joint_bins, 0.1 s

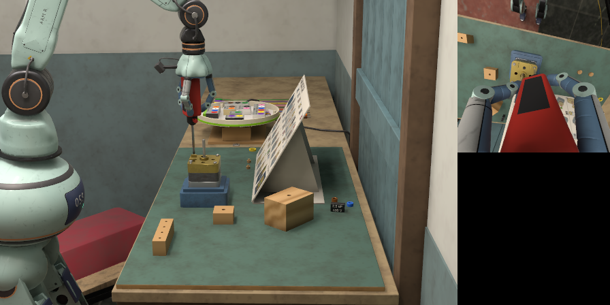R joints -12 9 113 0 53 -59, 398 89 256, -2 1 -100, 33 95 1, 38, tips 0 -27 144, 34 11 146, -10 16 144. Torso joints 306. Base. Camera 614 -1718 693, -7 95 -29, 100 6 -2

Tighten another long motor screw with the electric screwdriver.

128 128 128 128 128 128 43 128 128 128 128 128 128 128 128 128 128 128 128 128
